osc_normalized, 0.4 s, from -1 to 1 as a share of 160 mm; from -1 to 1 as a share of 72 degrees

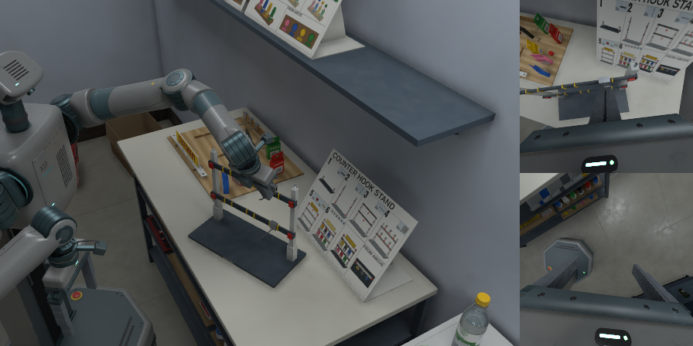R 354 -409 1014, 0 0 -100, 0 -100 0, 128. L 753 32 1039, 25 40 -88, 86 -52 1, 2. Base. Camera 876 -1140 1999, -10 80 -60, 99 12 0

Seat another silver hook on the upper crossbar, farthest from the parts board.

[0.000, 0.000, 0.000, 0.000, 0.000, 0.000, -1.00, 0.024, 0.027, -0.031, 0.004, 0.001, 0.000, 0.99, 0.000, 0.000, 0.000]
